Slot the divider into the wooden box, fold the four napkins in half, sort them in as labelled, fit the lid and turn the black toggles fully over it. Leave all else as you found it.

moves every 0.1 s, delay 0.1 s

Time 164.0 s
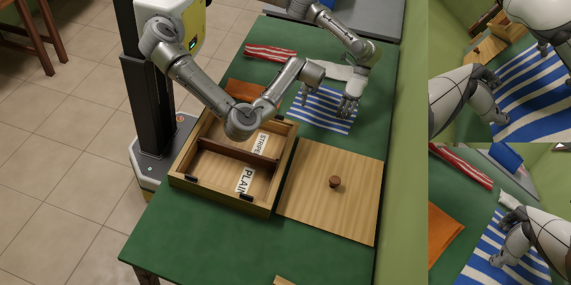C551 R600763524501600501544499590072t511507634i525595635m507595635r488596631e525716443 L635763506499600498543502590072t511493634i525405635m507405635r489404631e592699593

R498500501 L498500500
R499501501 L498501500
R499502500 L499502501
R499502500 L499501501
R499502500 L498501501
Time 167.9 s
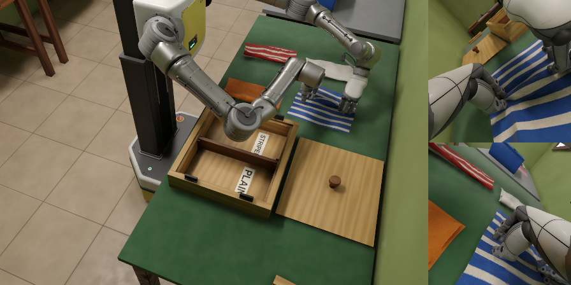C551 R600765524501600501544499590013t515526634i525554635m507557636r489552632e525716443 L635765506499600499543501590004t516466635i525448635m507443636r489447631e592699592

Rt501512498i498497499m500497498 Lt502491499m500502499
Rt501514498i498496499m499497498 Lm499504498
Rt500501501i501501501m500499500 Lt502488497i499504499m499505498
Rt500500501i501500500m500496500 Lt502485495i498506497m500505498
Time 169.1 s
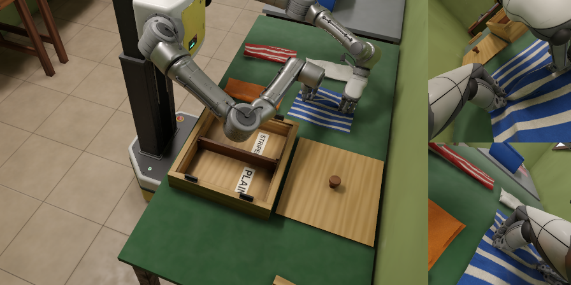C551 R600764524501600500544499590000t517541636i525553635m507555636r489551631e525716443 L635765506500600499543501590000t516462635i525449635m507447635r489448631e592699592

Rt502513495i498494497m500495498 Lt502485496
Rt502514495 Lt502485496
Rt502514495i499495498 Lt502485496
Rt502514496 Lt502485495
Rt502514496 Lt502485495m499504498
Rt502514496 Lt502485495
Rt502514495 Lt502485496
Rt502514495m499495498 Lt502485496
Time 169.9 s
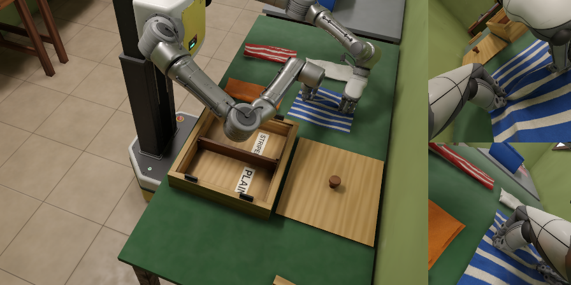C551 R600764524501600501544499590000t517542635i525550634m507553635r489551631e525716443 L635765506499600499543501590000t516461636i525449635m506447635r489448631e592699592

Rt502514495 Lt502485496
Rt502514496 Lt502485496
Rt501513496 Lt502485496
Rt501513496 Lt502485495
Rt501513495 Lt502485495
Rt501513495 Lt502485495
Rt501513496 Lt502485496
Rt501513496 Lt502485496
Rt501513496 Lt502485496
Rt501513496 Lt502485495
Rt501513496 Lt502485495
Rt501513496 Lt502485495
Rt501513496 Lt502485496
Rt501513496 Lt502485496
Rt501513496 Lt502485496
Rt501513496 Lt502485495
Rt501513496 Lt502485495
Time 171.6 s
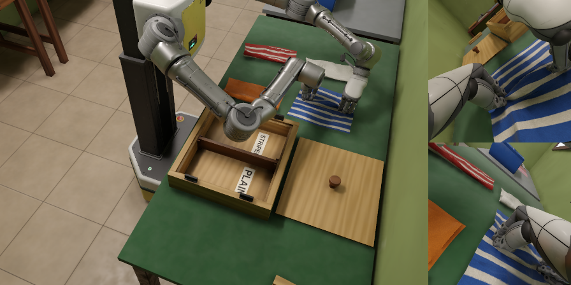C551 R600764524501600501544499590000t517543635i525551635m507553635r489551631e525716443 L635765506499600499543501590000t516461635i525449635m506447635r489448631e592699592

Rt501513496 Lt502485495
Rt501513496 Lt502485496
Rt501513496 Lt502485496
Rt501513496 Lt502485496
Rt501513496 Lt502485495
R499501500t502513496 Lt502485495
R499499500t502513496 L498497500t502485495
R499497500t502513496 L498494501t502485496
R499495500t501513496 L499491501t502485496
R499494501t501513495m500497499 L499489501t502485496
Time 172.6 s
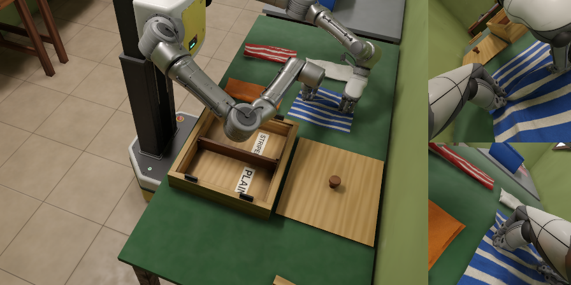C551 R600764524500600501544499590000t517544635i525552635m506551635r489551631e525716443 L635764506499600499543502590000t517461635i526449635m506447635r489448631e592699592

R499494501t501513495 L498489501t502485495
R499494501t501513496 L498491501t502486495
R499496500t501513496i498494498 L499494500t502486495
Rt501513496 Lt502486496
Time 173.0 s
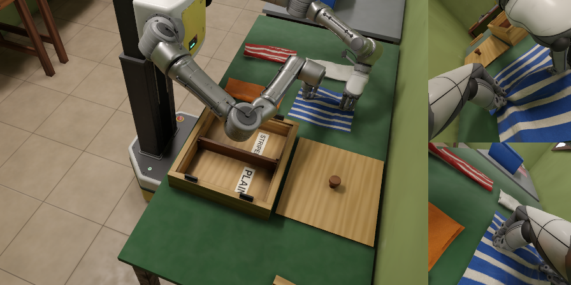C551 R600762524500600501544499590000t517543635i525552635m507550635r489551631e525715443 L635760506499600498543502590000t517461635i526449635m506447635r489448631e593697594

Rt502513496 Lt502485496
Rt501513496 Lt502485496
Rt501513496 Lt502486496
Rt501513496 Lt502486495
Rt501513496 Lt502486495
Rt501512496 Lt502486496
Rt500502498i500502500m500507501r500509502 Lt502485496
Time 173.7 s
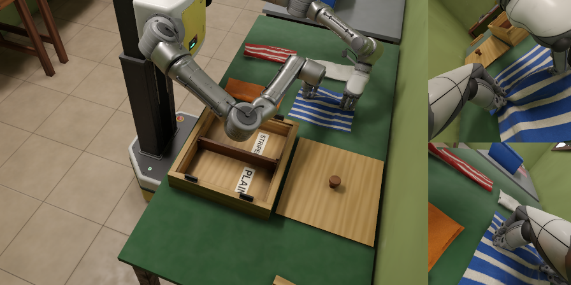C551 R600762524500600501544499590000t517544635i526553635m507551635r489551631e525715443 L635760506499600498543502590000t517461635i526449635m506448635r489448631e593697593

R500499500t496481501i501522503m501527503r500524503 Lt502485496
R500498499t495470500i501537501m501536502r500540500 Lt502486496
R501498498t495466499i501534500m499532499 Lt502486495
Ri498521498m499519498r500516498 Lt502486495
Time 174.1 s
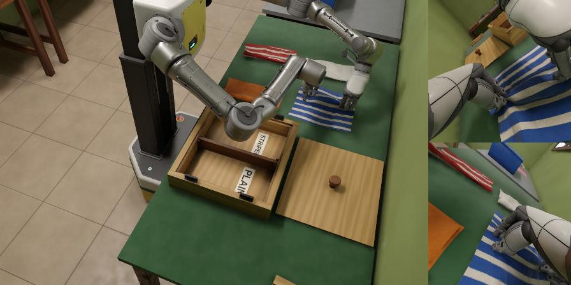C551 R600762524500600501544499590030t515528636i527574638m508576638r489576634e525715443 L635760506499600498543502590000t517460636i526448635m506447635r489448631e593697593

R500499499i498508498m499509498r500507498 Lt502486495
Rr500503499 Lt502485496
Lt502485496m500504499
R499499500 Lt502485496
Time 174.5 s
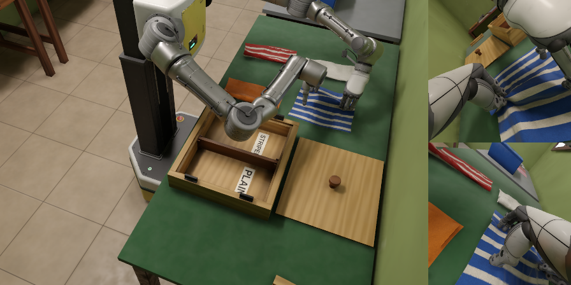C551 R601761523500600501544499590071t512507634i525594635m506595635r489595631e525714442 L635760506499600498543502590000t517461635i526449635m506448635r489448631e593697593

Lt502486495
Lt502485495
Lt502485496
Lt502485496m500504498
Lt502485496
Lt502485495
Lt502485495
Lt502485495
Lt502485496m499505498
Lt502485496
Lt502485496
Lt502485495
Lt502485495
Lt502485495
Lt502485495
Lt502485495
Lt502485495
Lt502485495
Lt502485495
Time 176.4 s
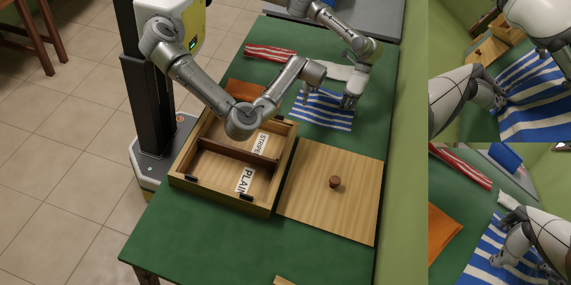C551 R601761523500600501544499590072t511507634i525595635m506595635r489595631e525714442 L635760506499600498543502590000t517460636i526448635m506448636r489448631e593697593

Lt502484495
Lt502484496
Rt500499500i500501500m500501500r500501500 Lt502484496
Rt499496500i500505500m500504500r500505500 Lt502485495
R500499502t499494500i500507500m500507500r500507500 Lt502485495
R501499503501500500500m500505500 Lt502485495
R501499504 Lt502485495
R501500504 Lt502485495
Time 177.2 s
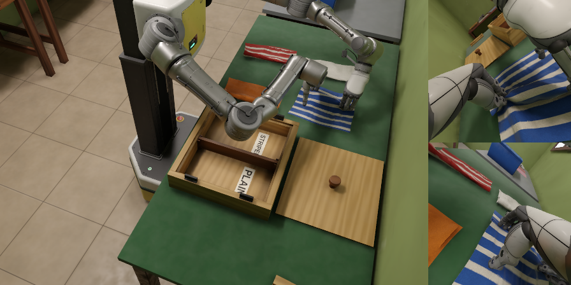C551 R601761524500600501544499590084t511501634i525601635m506601635r488602631e525714443 L635760506499600498543502590000t517460636i526448635m506448636r489448631e593697593

R501500504 Lt502484495
R500501503 Lt502484495
R499503502 Lt502484495
R499505500 Lt502484495
